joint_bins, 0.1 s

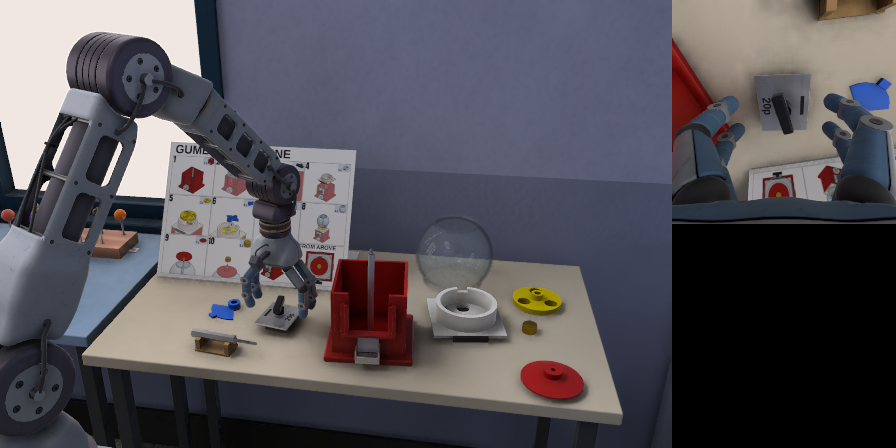R joints 26 28 108 0 44 -105, 789 -226 51, -1 0 -100, 18 98 0, 95, tips 18 -58 147, 18 52 147, -18 56 147, -18 -58 147. Torso joints 271. Base. Camera -302 -575 728, 89 19 -41, 20 -98 -1

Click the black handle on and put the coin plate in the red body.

128 128 128 128 127 128 176 128 129 128 128 127 128 128 127 128 128 128 128 128 128 128 128
